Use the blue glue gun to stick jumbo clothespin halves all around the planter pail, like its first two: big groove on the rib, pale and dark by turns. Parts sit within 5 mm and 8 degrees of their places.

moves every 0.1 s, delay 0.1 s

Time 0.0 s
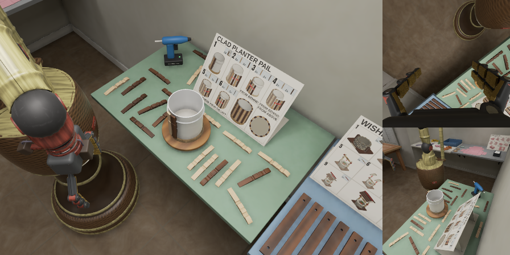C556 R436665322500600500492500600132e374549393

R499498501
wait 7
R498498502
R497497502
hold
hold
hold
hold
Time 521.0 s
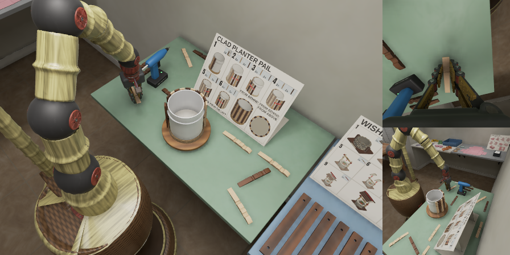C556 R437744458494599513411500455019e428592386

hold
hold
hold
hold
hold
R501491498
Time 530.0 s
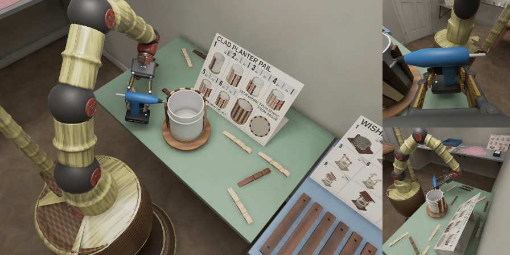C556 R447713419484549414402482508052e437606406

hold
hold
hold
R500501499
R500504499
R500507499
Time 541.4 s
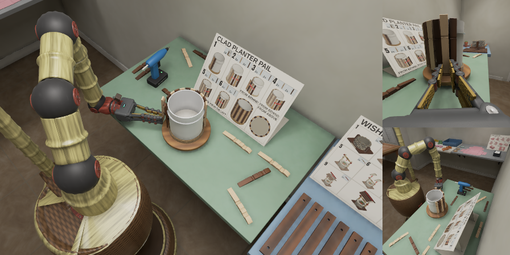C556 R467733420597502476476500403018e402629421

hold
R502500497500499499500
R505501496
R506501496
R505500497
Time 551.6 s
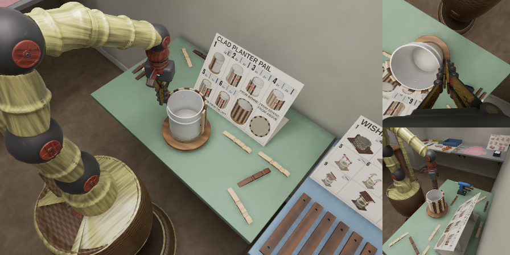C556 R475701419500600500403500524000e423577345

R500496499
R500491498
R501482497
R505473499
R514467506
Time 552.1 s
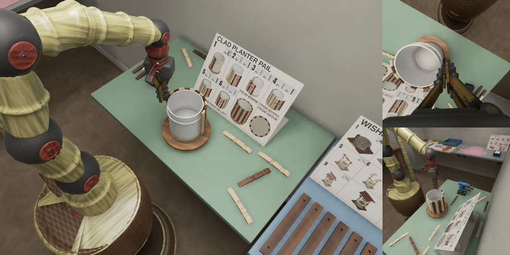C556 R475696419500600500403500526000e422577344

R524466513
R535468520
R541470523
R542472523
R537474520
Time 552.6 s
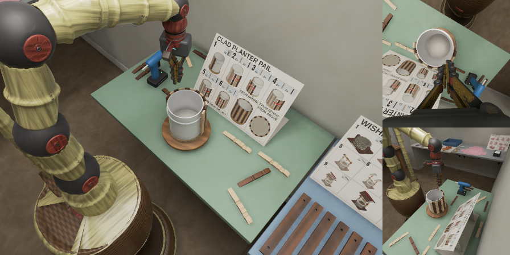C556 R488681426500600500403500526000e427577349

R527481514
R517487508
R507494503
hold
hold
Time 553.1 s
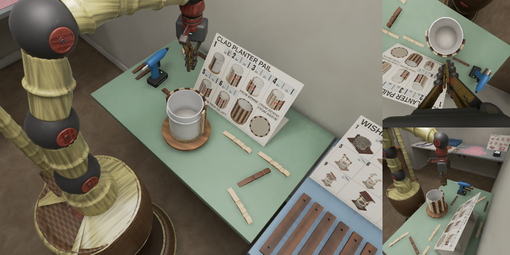C556 R501672434500600500403500525000e434579356

hold
hold
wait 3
R497503505500500500540
R492509514
R485517528
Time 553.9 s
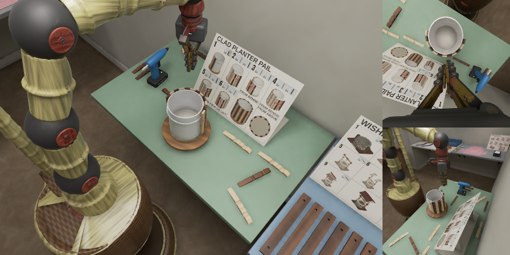C556 R501673434500600500403500525000e434579357

R479523539
R474527545
R473528548501501500500
R472524549501503500500
R472519550501505500500
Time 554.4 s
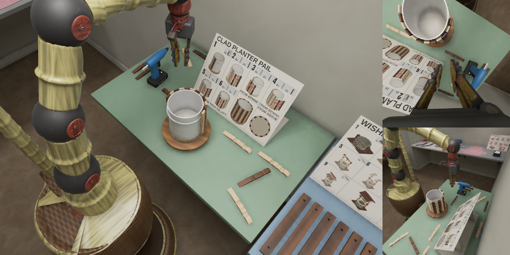C556 R490686455500600499403500526027e438583370

R471513552502508500500
R471510554502511500500
R470507555502512500500
R470507555501512500500
R470507554501512500500
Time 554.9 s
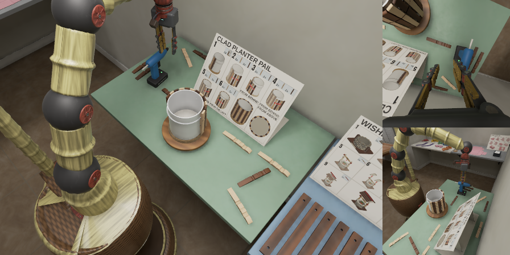C556 R476693481500600499408501539040e438592390

R471509553501512500500
R473517549502511500500
R476527544502510501500
R480538537502508501500
R483546532502507500500
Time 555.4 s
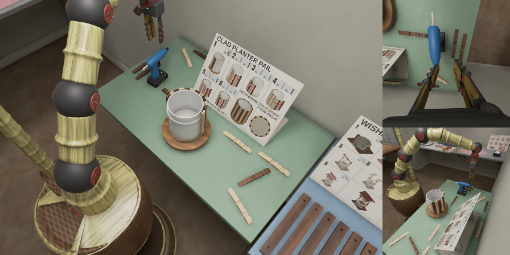C556 R460703511500600499419501558040e435607412

R484551529501507500500
R485551527501507500500
R488547522502505500500
R492540514502504500500
R496527506
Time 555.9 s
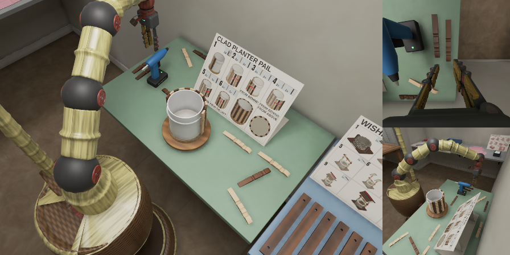C556 R451729526500600499426501567040e433626428

R499516501
R500505499
hold
R500498499
hold
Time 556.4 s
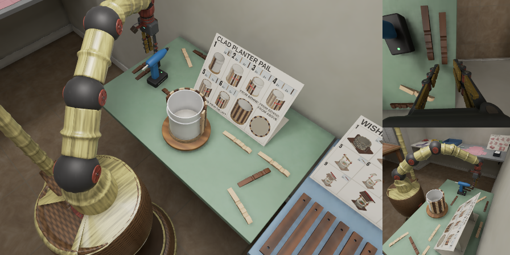C556 R450738528500600500427500569040e433631431

R500499499500500500490
R501503498
R502508496
R503513495
R503515496
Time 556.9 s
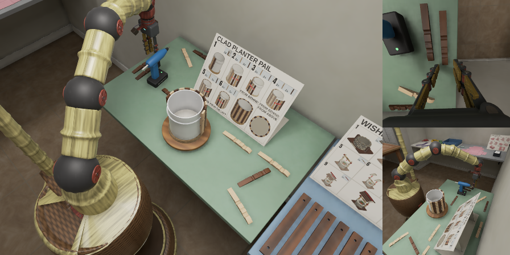C556 R451740528500600500427500569040e434632431

R501513497
R500509498
hold
R500499498
hold
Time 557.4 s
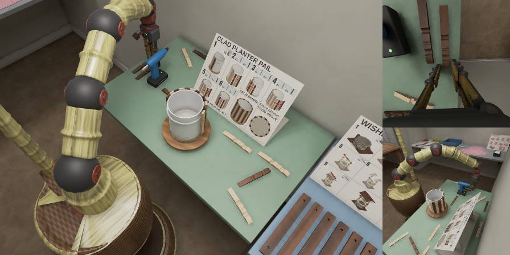C556 R451746527500600500427500569030e434634432

R500498498500500500487
hold
hold
hold
hold
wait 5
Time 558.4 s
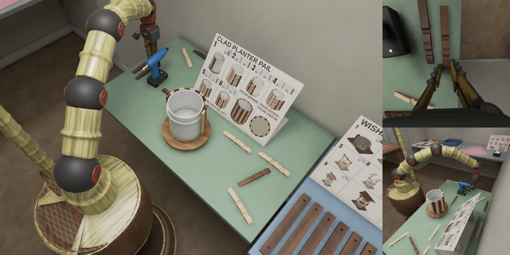C556 R451746527500600499427500569020e434634432

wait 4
R500497499
hold
hold
hold
R500491498
R500482498501500500500
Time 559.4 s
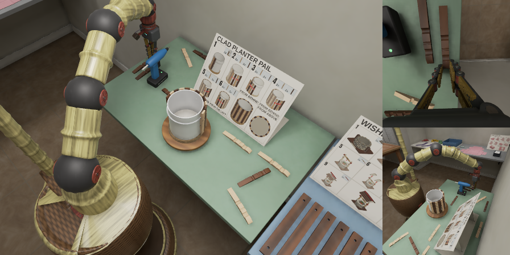C556 R451746527500600500427500569018e434634432

R501466499502498499500
R502453499502496498500
R504440500503494497500
R505434500504492497500
R506431501505491496500
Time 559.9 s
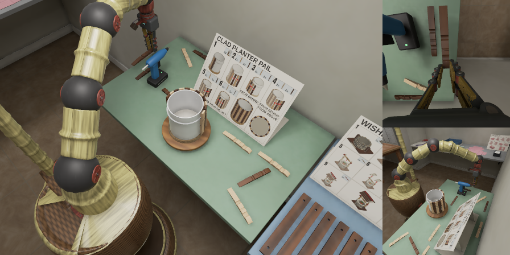C556 R452728528503600503424500565018e433624426

R506430501505490496500
R506431501505490496500
R506432500506490496500
R502437496508487495500
R497446489510483495500
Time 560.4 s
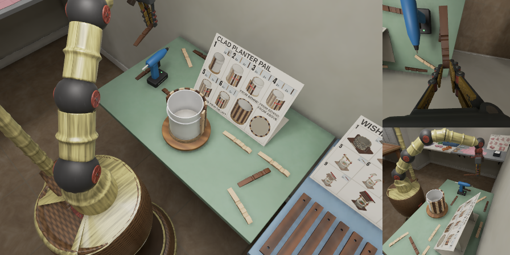C556 R455692529508599514414500551018e431610415

R490464480514479495500
R485481472516477496500
R482491468517475497500
R481497470516477498500
R481503471515479500500
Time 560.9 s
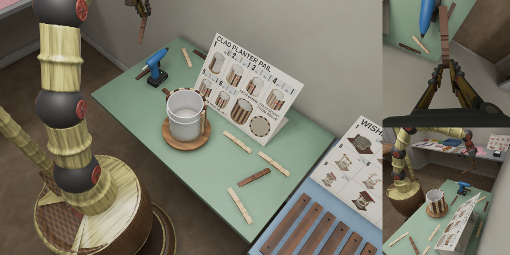C556 R450676519506591542401499515018e427590388

R480507472513480501500
R480510470513481501500
R478518468511483502500
R476525466510485503500
R473531466509486503500
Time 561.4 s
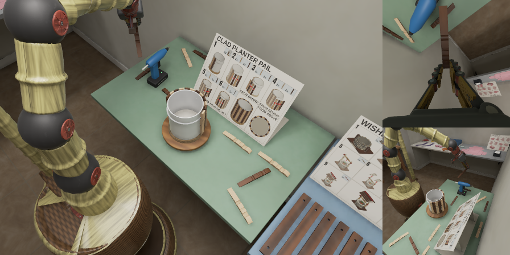C556 R439681504488578562402500480018e425583368

R471536464509486504500
R473537466511487505500e501517492
R480532473515490507500
R485529479518493509500
R490525486524495512500
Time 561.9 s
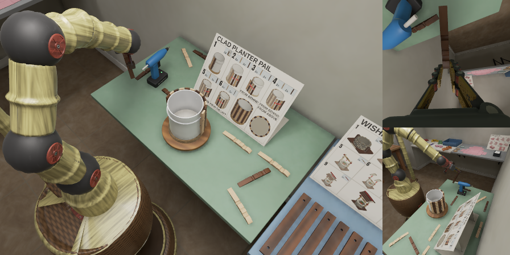C556 R426700487468562571409500459018e424590360

R495526490531497516500
R501521495530499515500
R504515496524501511500
R502506497515500507500
hold
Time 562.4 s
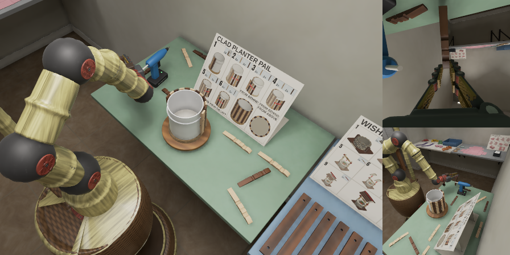C556 R424712483456517588411500455018e432612370

R499497498502500501500
hold
hold
hold
hold
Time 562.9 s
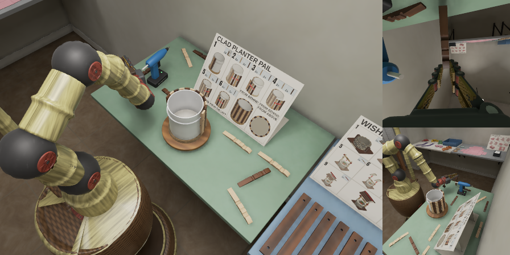C556 R424713483456511589411500455018e433616372

R501503498
R502507496
R503509492
R505507488499500499500
R508506481496500498500
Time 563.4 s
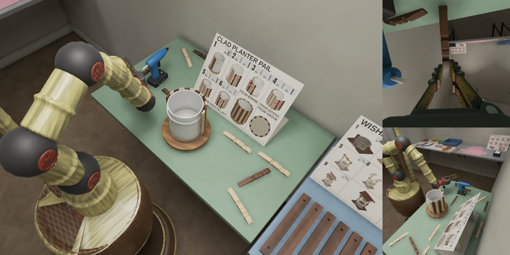C556 R425716482455511589411500455018e434617373

R511508476493500497500
R513513472489500495500
R513514472486500493500
R513516472484500492500
R512518474483500492500
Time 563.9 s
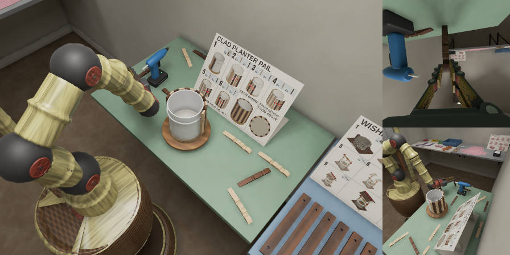C556 R431720470457525587411500455019e434612366

R510519478483500491500
R507518483483500491500
R505516487483500491500
R505516489482500491500
R505515491483500491500
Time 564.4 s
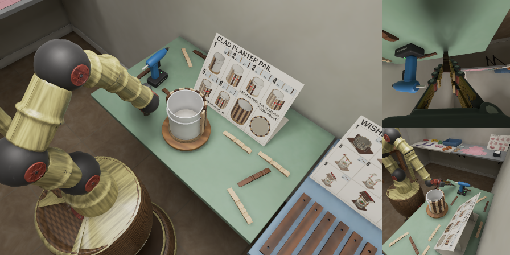C556 R436729460463555575411500455019e431604360

R504515492483500492500
R503514493483500492500
R502512496483500491500
R500511497483500491500
R500510498483500492500
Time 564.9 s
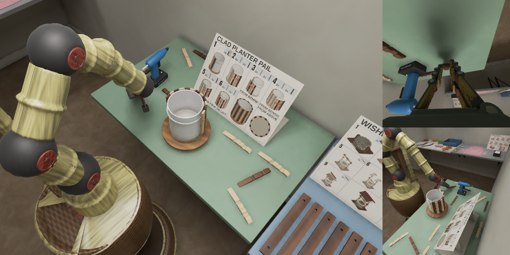C556 R437738457473579554411500455019e430597365

R500509498484500492500
R500508500484499492500
R499507500484499492500
R499506500484500492500
R499505500486501493500
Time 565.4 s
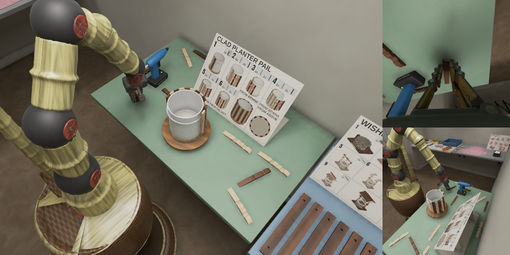C556 R437743457485595529411500455019e430591380

R500504500489500494513
R500502498493500496500
hold
hold
hold
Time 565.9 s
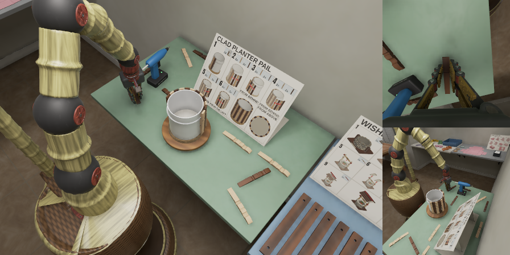C556 R437745457494599513411500455019e428592388

hold
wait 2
R500498499
hold
hold
R501492498
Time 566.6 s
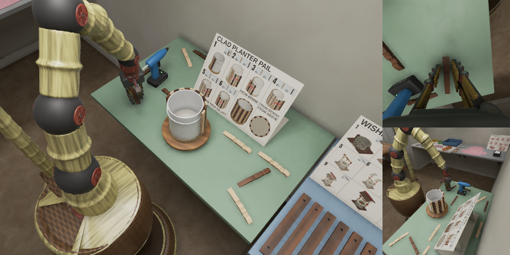C556 R437745457494599513411500455032e428592388

R499484497499499499540
R492473495493497496540
R484468496486494492540
R479469506476490485540
R480474519468487479540
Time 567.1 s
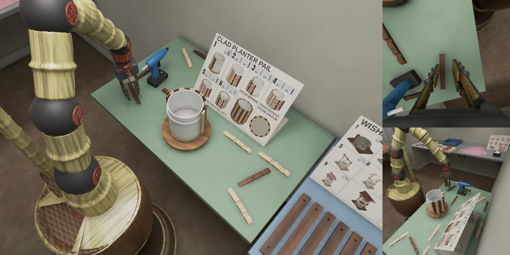C556 R433734456501600499414500449037e424589384

R490478533467486476540
R500481540471487477500
R508483543475488478500
R515483546478489479500
R520485550481490479500
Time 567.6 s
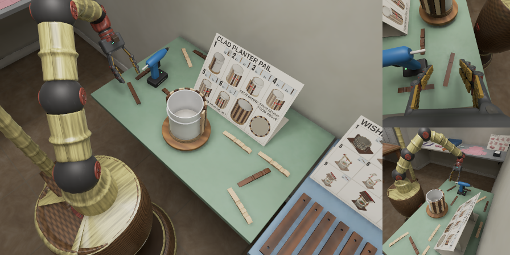C556 R431724475543579455428500431080e410609414

R525488552484491481500
R526490549487493484500
R522492536491495488500
R515494522495496492500
R507496508498497495500
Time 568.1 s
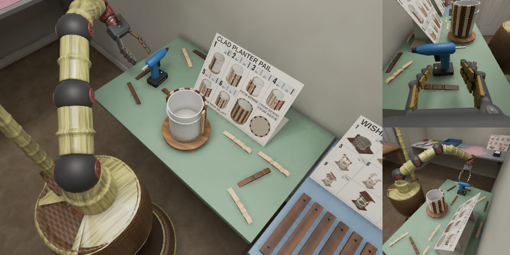C556 R441719498564554446436499423080e407642438

R502497501
hold
hold
hold
hold
